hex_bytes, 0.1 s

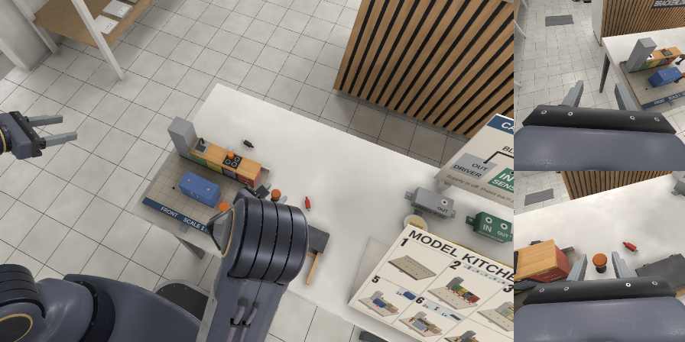R 51 808 308, 53 59 61, 76 0 -65, 46. L -474 657 424, 58 58 57, 70 0 -71, 59. Base. Camera 1687, 0 91 42, 100 0 0

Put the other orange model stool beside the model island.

7F77FC81680080080093F800800800800800800772800800800
